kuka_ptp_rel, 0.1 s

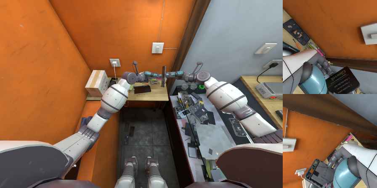R joints 29 51 -31 97 107 -43 66, 658 -192 987, 0 100 1, 71 1 -71, 52, tips 21 25 153, 30 95 154, 6 98 155. L joints 29 15 -31 101 54 -53 95, 656 -131 979, 0 -100 -3, -71 -2 70, 65, tips 21 -15 153, 30 -101 155, 6 -101 155. Torso joints 558. Camera 113 0 1526, 55 1 -83, 1 -100 0

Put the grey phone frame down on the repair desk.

R: PTP_REL {A1 -0.03, A2 -0.01, A3 0.05, A4 -0.06, A5 0.09, A6 -0.04, A7 -0.10}
R: GRIP(37.0)
L: PTP_REL {A1 0.00, A2 0.00, A3 0.01, A4 -0.04, A5 0.01, A6 -0.01, A7 -0.05}
L: GRIP(66.2)
